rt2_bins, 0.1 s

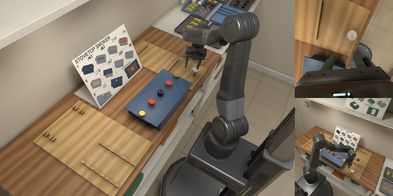R 392 -320 132, 0 1 -100, -91 -41 -1, 58. Base. Camera 95 743 1036, 31 -58 -75, -84 -54 7

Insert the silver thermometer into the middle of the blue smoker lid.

0 125 114 124 128 128 129 121 128 128 128
